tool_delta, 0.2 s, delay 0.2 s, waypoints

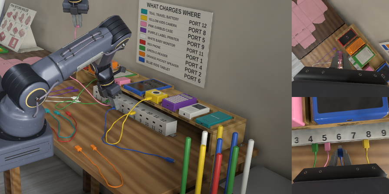R -98 652 1595, 29 93 25, 65 0 -76, 16. L -303 354 1863, 3 93 37, 100 0 -9, 12. Base. Camera 696, 2 35 94, 100 -5 0

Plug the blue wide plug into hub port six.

R507501502500500500484 L500500499500500500488
